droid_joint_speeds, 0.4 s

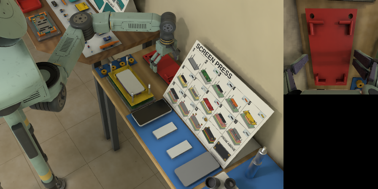R joints -50 96 89 86 84 92 53, 794 73 28, 0 0 -100, -100 -3 0, 120. Torso joints 530. Camera 154 -799 1099, 32 55 -77, 86 -51 -1

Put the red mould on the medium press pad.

[-0.01, -0.02, 0.01, 0.01, 0.01, -0.02, 0.00, 0.00, 0.000]
